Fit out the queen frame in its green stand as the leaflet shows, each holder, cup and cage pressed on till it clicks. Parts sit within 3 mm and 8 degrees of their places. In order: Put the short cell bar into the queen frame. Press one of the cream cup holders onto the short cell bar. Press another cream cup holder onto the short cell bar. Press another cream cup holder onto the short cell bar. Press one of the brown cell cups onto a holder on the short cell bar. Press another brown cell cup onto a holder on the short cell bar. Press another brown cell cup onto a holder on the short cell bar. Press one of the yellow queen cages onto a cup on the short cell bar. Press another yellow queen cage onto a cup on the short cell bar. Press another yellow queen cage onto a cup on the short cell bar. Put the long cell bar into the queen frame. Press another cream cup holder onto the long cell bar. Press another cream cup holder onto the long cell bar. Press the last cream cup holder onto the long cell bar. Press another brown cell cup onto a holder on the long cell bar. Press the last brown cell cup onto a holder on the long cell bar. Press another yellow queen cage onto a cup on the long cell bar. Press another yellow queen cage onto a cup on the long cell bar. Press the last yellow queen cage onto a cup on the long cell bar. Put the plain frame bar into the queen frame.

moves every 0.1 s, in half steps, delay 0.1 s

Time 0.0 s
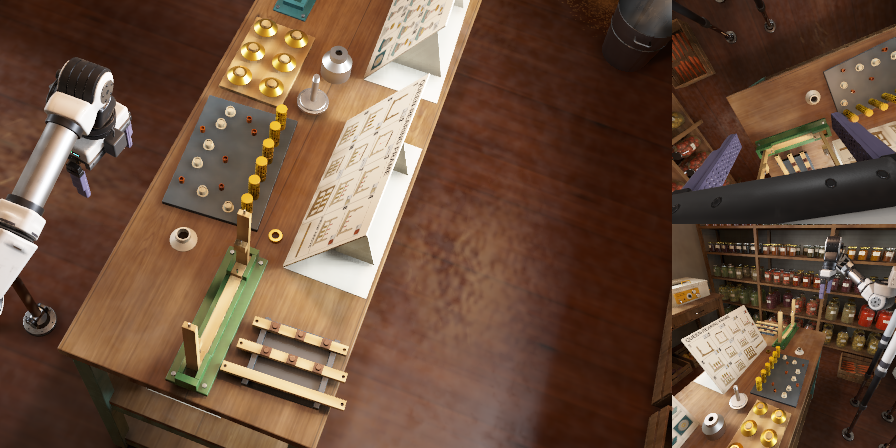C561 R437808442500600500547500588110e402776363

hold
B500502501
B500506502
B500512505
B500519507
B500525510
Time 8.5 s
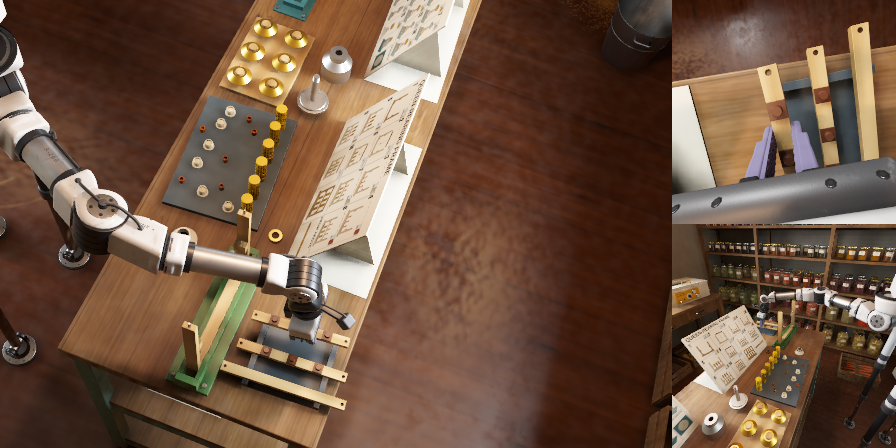C561 R535884400517598496475501403019e437814419

R478492509499464502500
R471490511500454500500
R466490514500444500500
R466490514499440502500
R470492513501444503500
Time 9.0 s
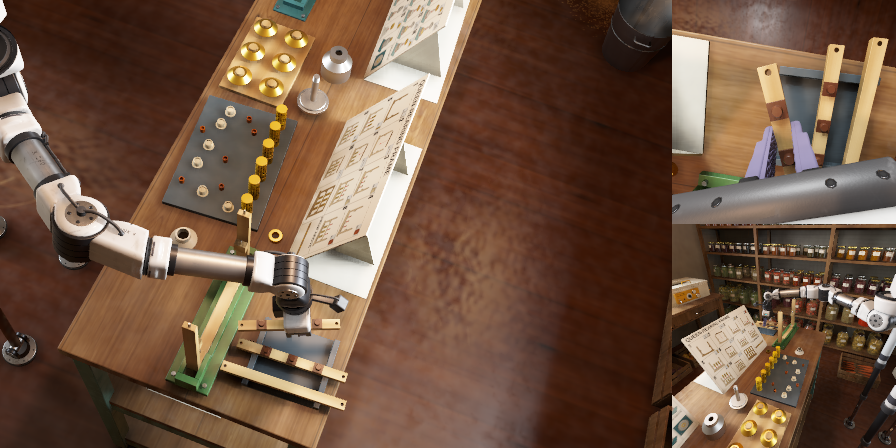C561 R528880402518598502511500401019e429812413

R473492512502450501500
R475494511502454501500
R476494509500456500500
R473494512500450500500
R468492512499442502500
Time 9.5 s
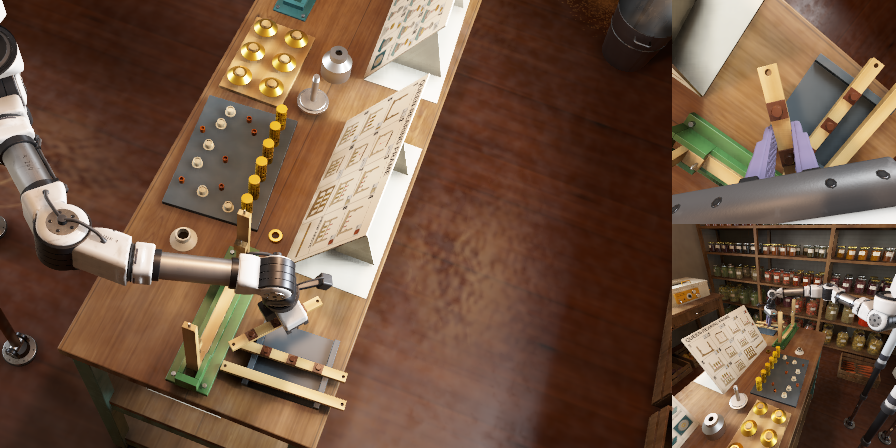C561 R521878405515598510555500416019e423812409

R466490514501442503500
R466490512502448501500
R473492512500458500500
R476494509500466500500
R473502510499474502500
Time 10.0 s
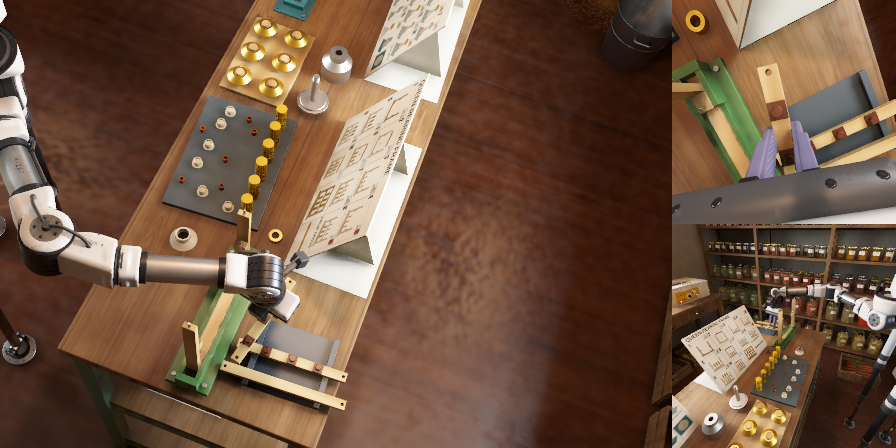C561 R512875409509598516589500454019e417811406

R467510510501480503500
R469516511502486501500
R473518510
R484512505
R495504503
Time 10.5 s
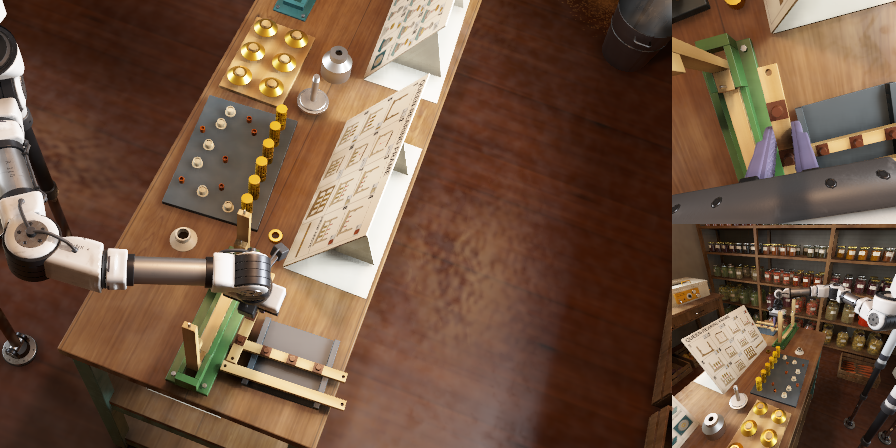C561 R505878411506598517594500467019e411813404

R500500500
hold
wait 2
R486506504
R474512508
R466514512
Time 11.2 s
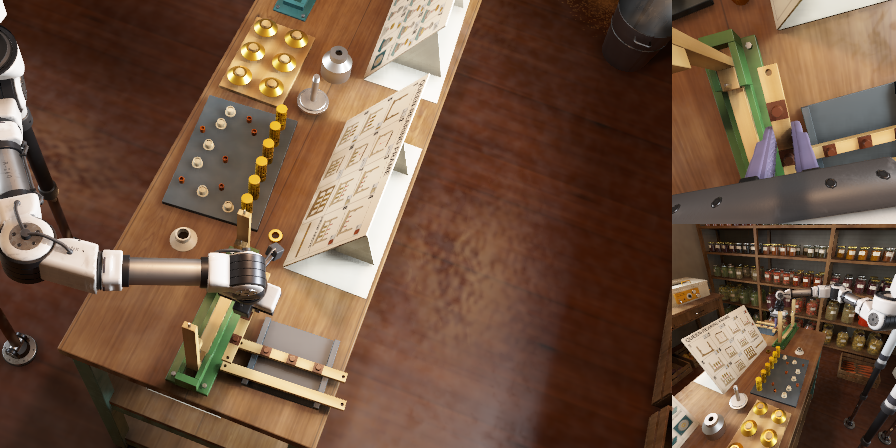C561 R503879412506598517594500466019e410813403

R464512513
R468508512
R476504509
hold
hold
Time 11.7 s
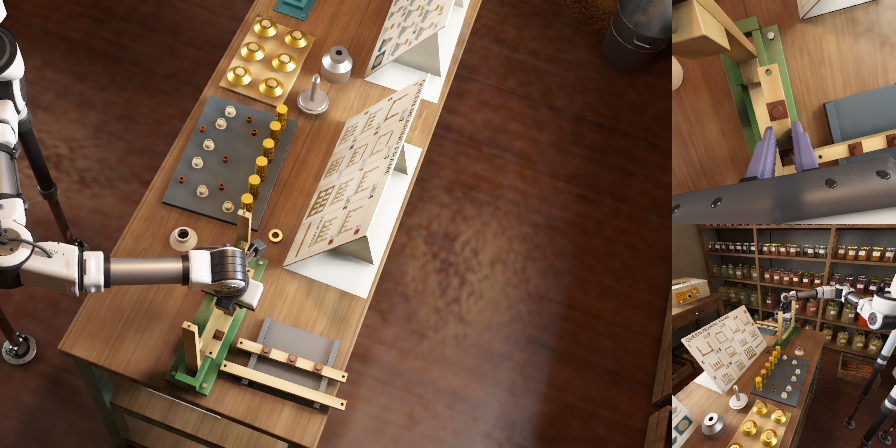C561 R495882415506598517594500466019e402813401

hold
R490500505499500502500
R478500509
R473500510
R477502511
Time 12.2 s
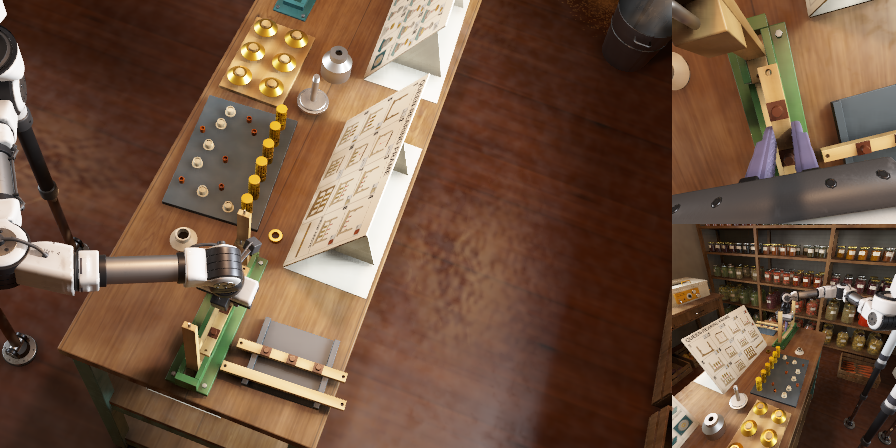C561 R492882416505598517594501466019e400813400

R485502508
R490502503
hold
hold
hold
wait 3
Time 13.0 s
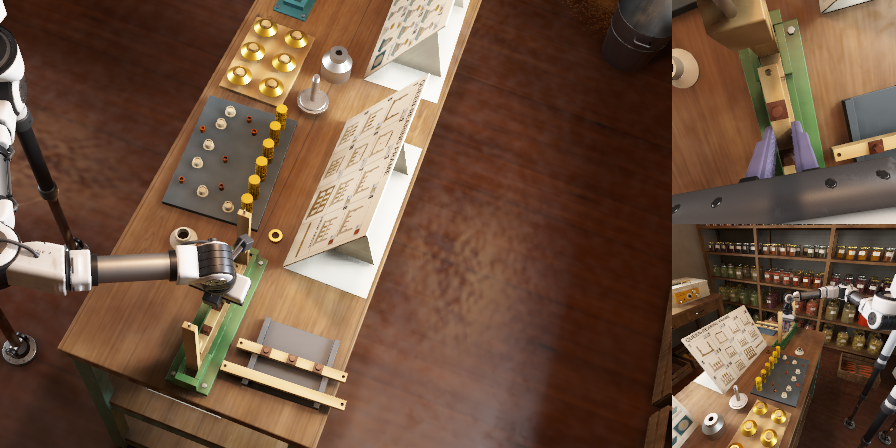C561 R489882417505598517594501466019e397813400

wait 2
R502502501498500499500
R504502501
R504502501
R502504501
R500508500
R498510499
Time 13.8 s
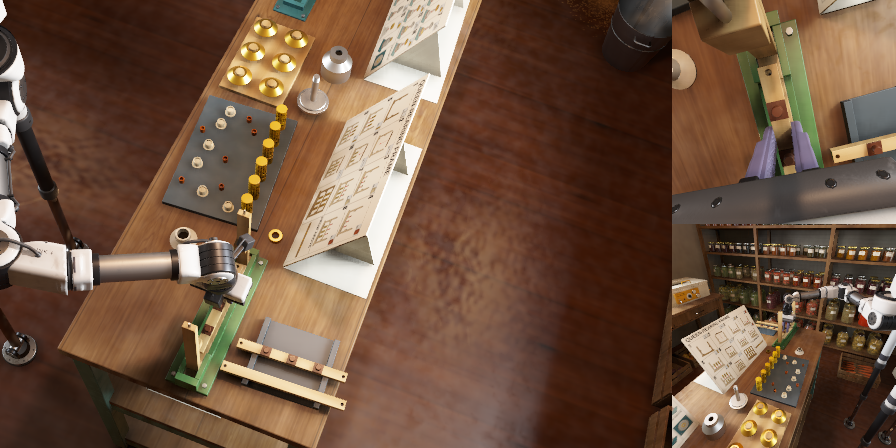C561 R490883417506599516594500466019e398813400

R500514500
R500516500
R500516500
R500514500502500501500
hold
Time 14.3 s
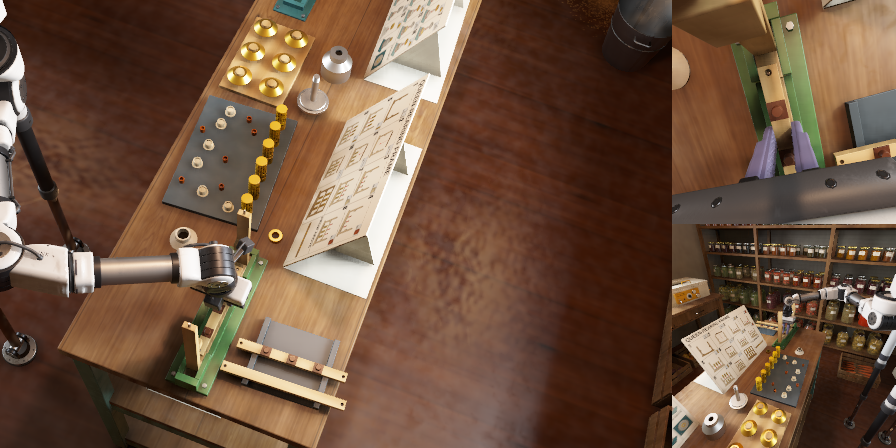C561 R490887417505599516594500466019e398815400

R500506500503500499500
hold
hold
R500504500
R500502500502500501514
hold
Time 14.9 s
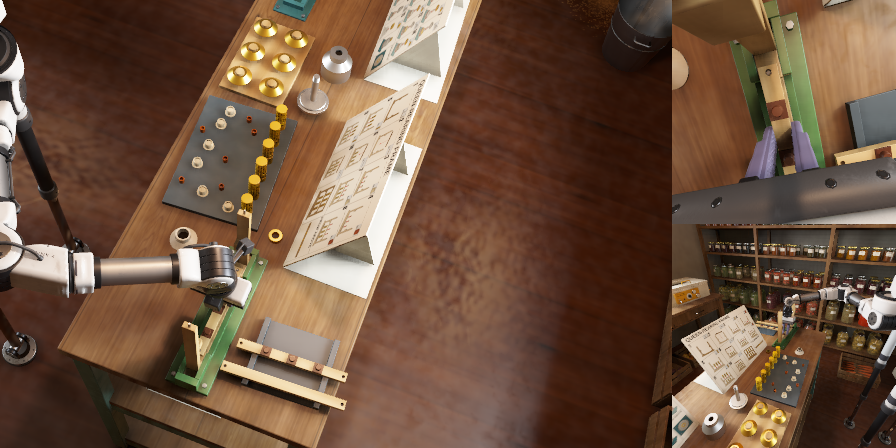C561 R490887417505598517594501466019e398815400

hold
hold
hold
hold
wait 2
R500496500
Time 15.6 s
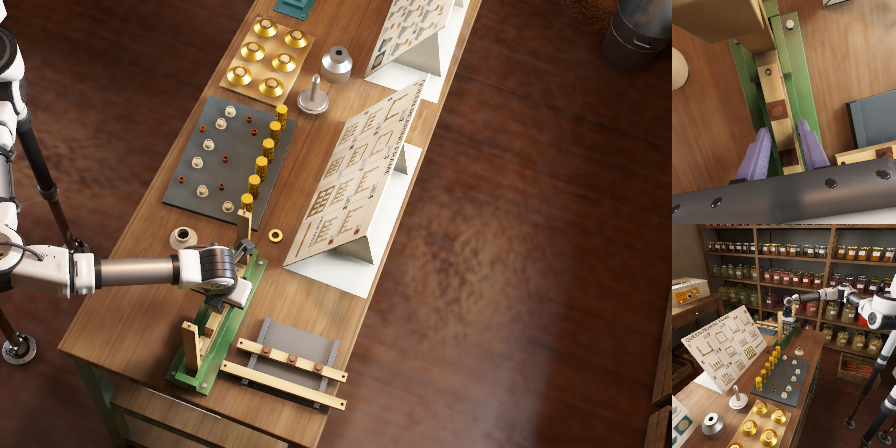C561 R490887417505598517594501466033e398815400

R500476500
R497456501
R488448504
R473454510
R444468521
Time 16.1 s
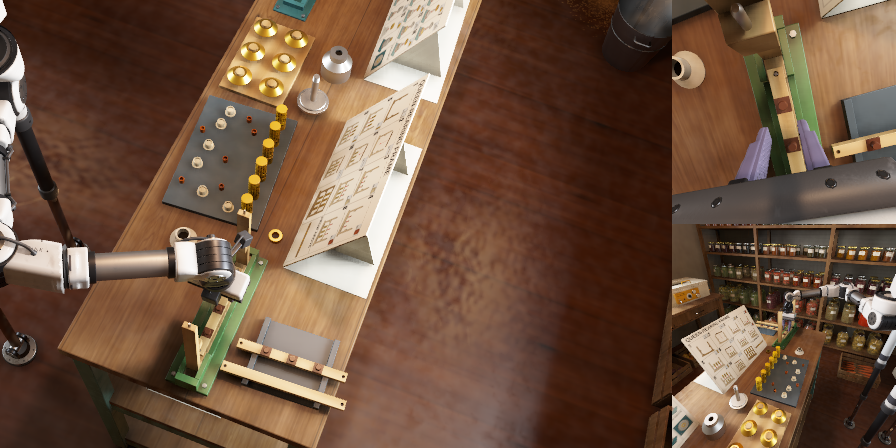C561 R487877418505598517594501466033e394810399

R420480530
R417488533500502500500
R430490533503506499497
R457494532503510499500
R485498531504516499500
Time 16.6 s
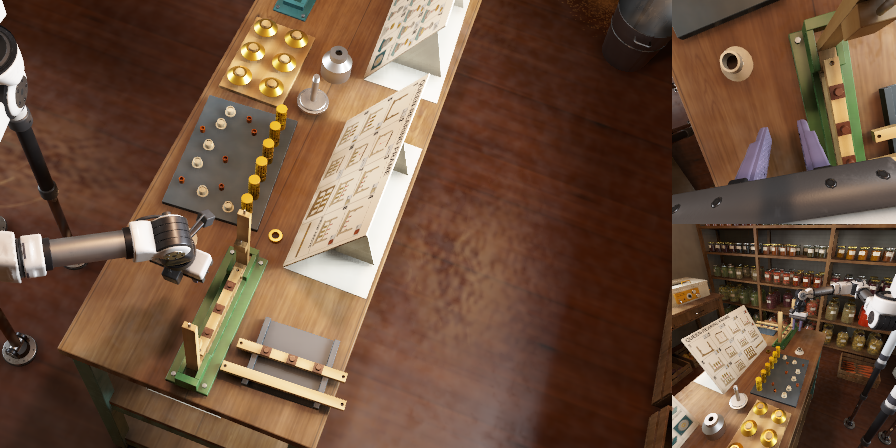C561 R469873426507598517593500462030e377806398

R507502536505522497500
R517504542506530494500
R524502553510542491500
R528500562510552489500
R529496563509556486500
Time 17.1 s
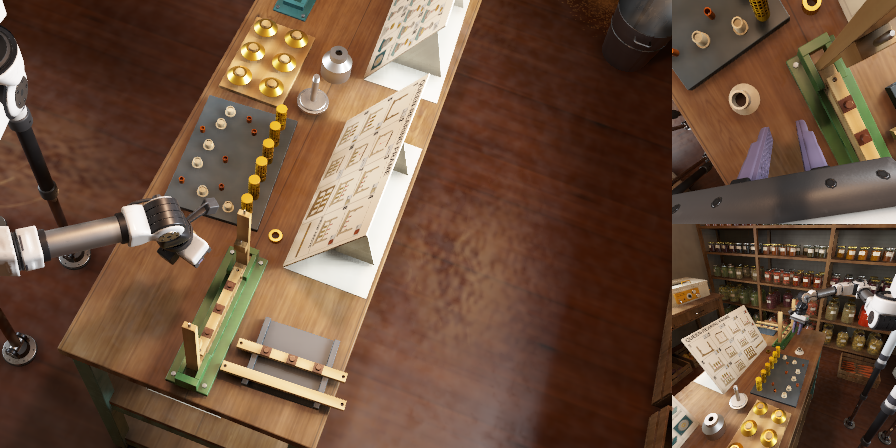C561 R472874437517597520579498438030e377806398

R527496558507554485500
R522494548507548485500
R519494538506540487500
R517496531505534491500
R517496531505534491500
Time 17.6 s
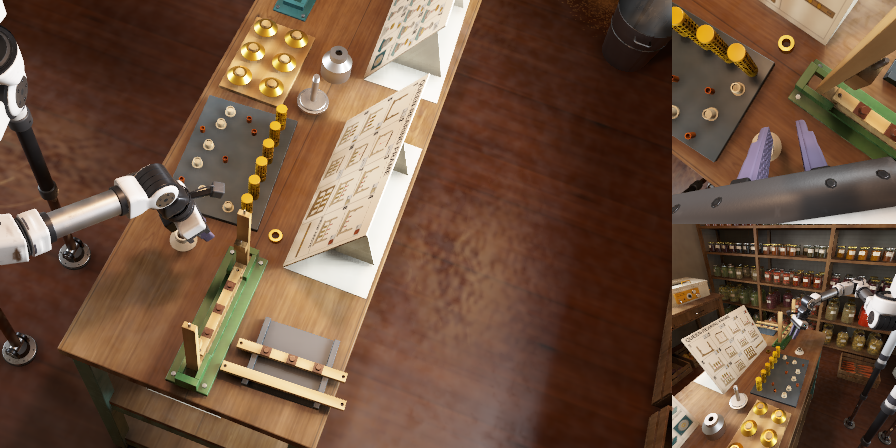C561 R479872451537592513542496409030e381804398

R519498538506542489500
R522498548504550487500
R526502555505554485500
R528506556503556484500
R523510552503550486500
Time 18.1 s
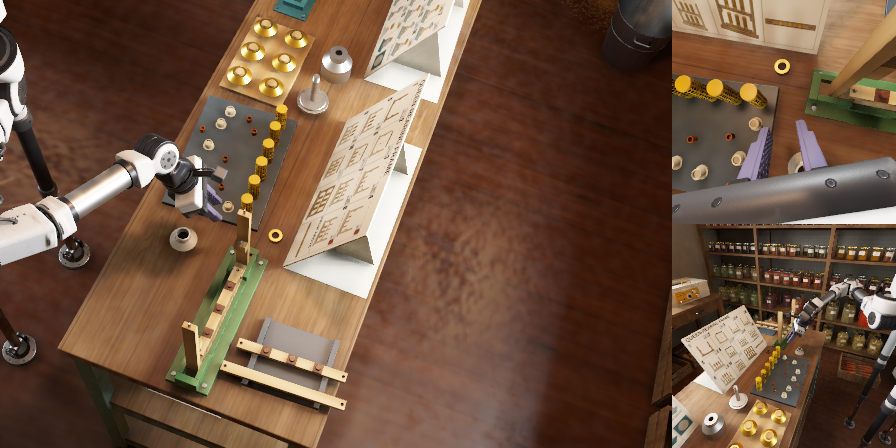C561 R485873464550587497498498400030e395807400

R521512545502542488500
R514512534501530490500
R510514527500522494500
R507526522497518495500
R508538520497516495500
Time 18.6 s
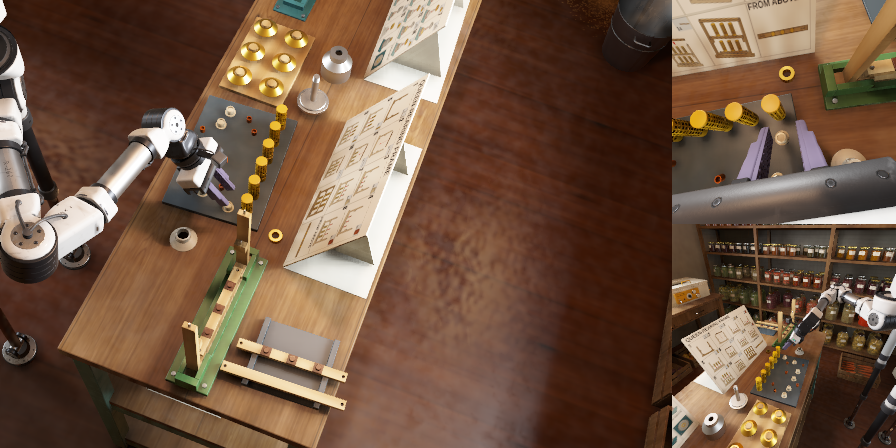C561 R488876472554583485472500404030e411813403

R506540513499510497500
R503534505
R500520500
hold
hold
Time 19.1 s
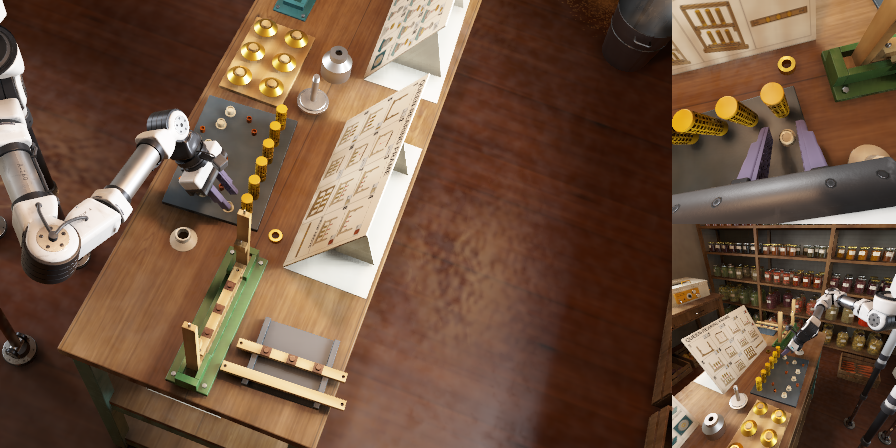C561 R489884474554582481467500406030e418819406

hold
R502518501502500501500
R504534499502498501500
R503536499
R501524498
R500512500
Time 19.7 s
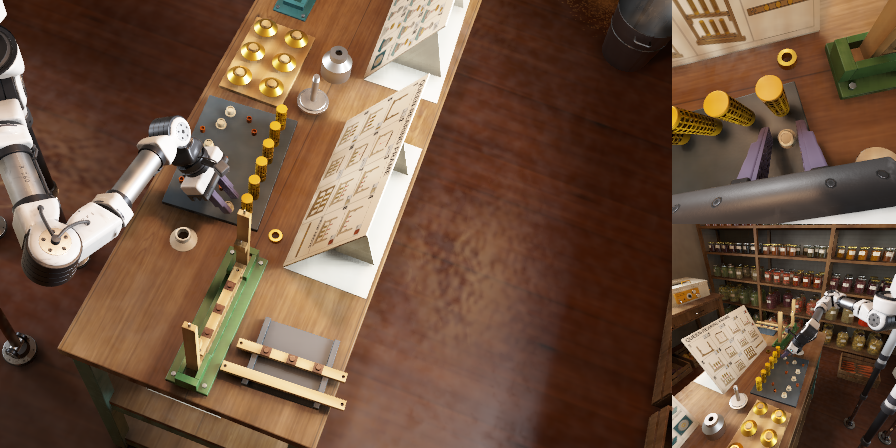C561 R490889474554582482467500405030e417822406

hold
hold
R500500500500500500479
hold
hold
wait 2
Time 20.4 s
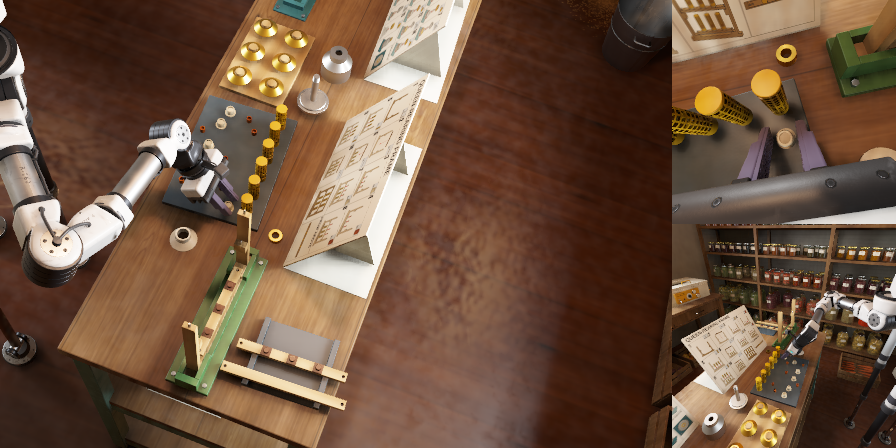C561 R490891474554582482467500405022e417823407

hold
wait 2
R498476499
R497454497
R492454487
R485468476
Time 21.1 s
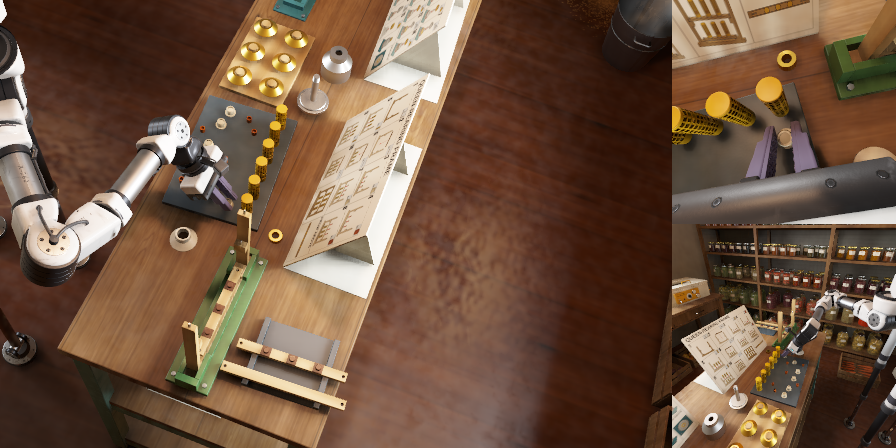C561 R489886474554582482468500405018e417821406

R479480461
R475488449500502500500e437478479
R468488421e405468474
R461486396
R463482378
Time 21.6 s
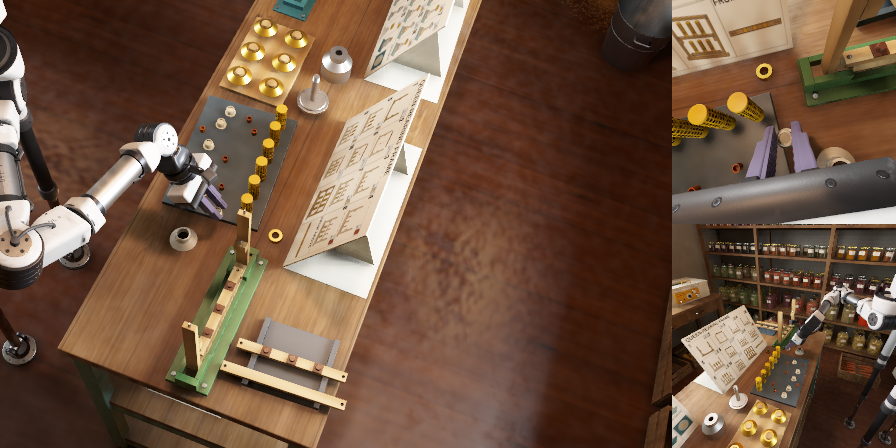C561 R483880459554582481467500406018e393812399

R470482371
R479482370e385460508
R483482370e404458514
R484482372498500499500
R484482378
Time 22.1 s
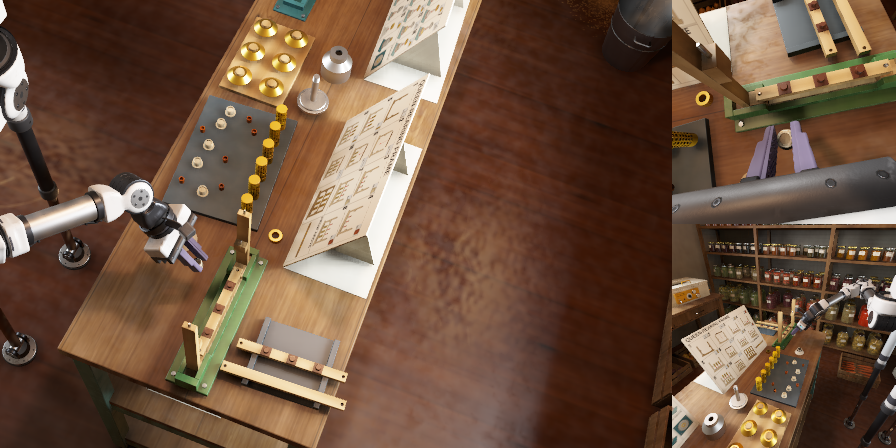C561 R476875425554582481467500406018e364803400

R487486396
R490488418
R496494444
R507498462e500492500
R529506472e526502492
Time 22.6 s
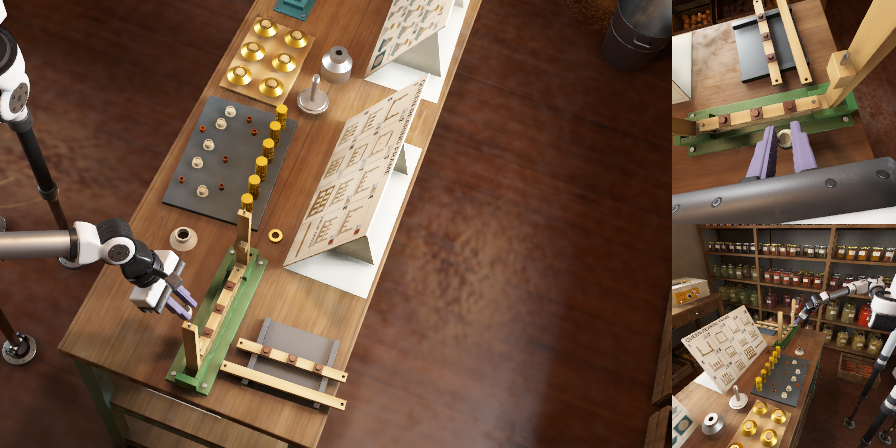C561 R474872403554582481467500406018e356800402

R551512475e551512486
R551516481e549516487
R536512487e532512492
R517506493e514506496
R507502498
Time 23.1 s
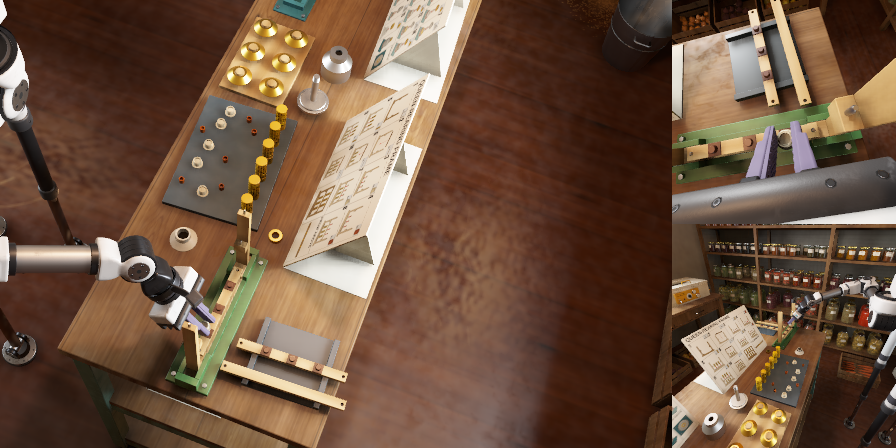C561 R484875397554582481467500406018e367802400

hold
hold
hold
R500508500498500493500
R499516502498500489500
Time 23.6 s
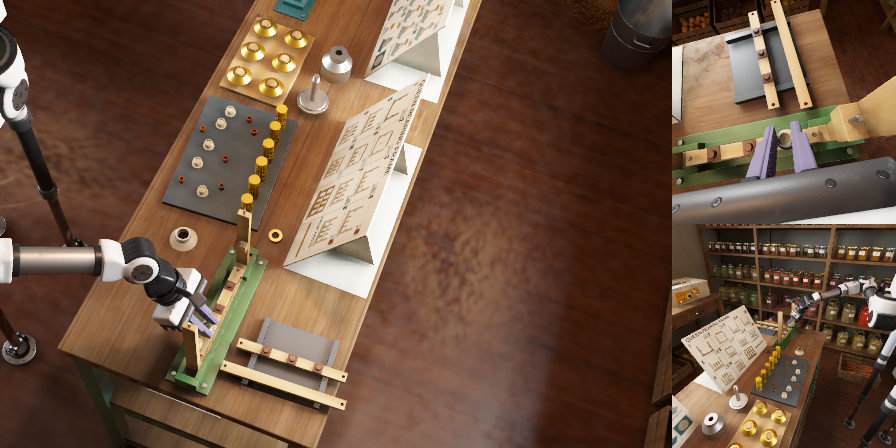C561 R485875397555582481467500406018e367802400

R499518502
R501514503
R500514500
R500518500
R500522500
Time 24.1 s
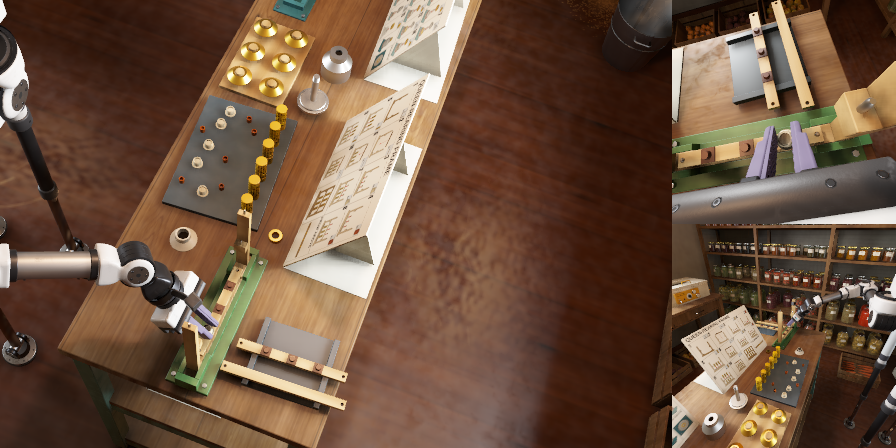C561 R485879397559578480467500406018e365808399

R500526500
hold
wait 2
R498508499
R500502500501500503513
R500500500
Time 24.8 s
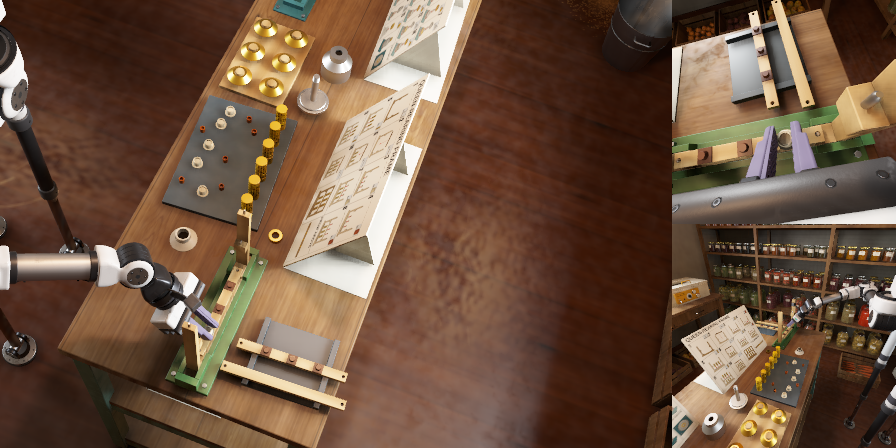C561 R485880397559578480467500406018e364809399

hold
hold
hold
hold
R496498501
R480486508
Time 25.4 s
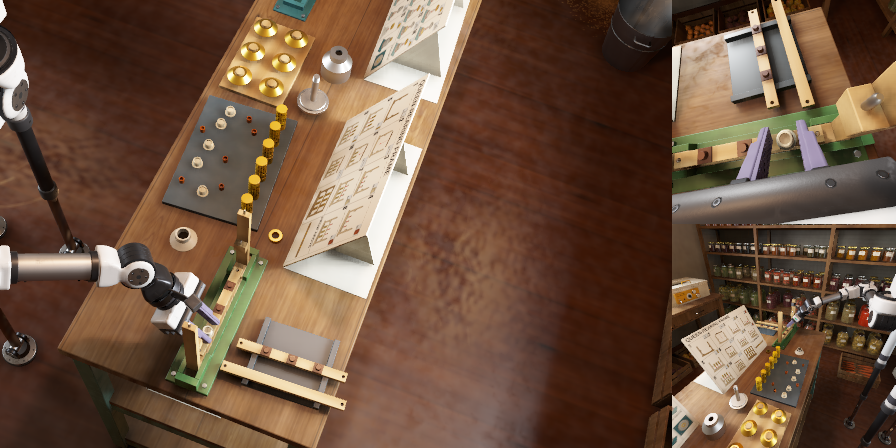C561 R485880397558579480467500406031e364809399

R461472514
R451466526500502500500e455466514
R452466535
R471480537502504501500
R489494539502506501500
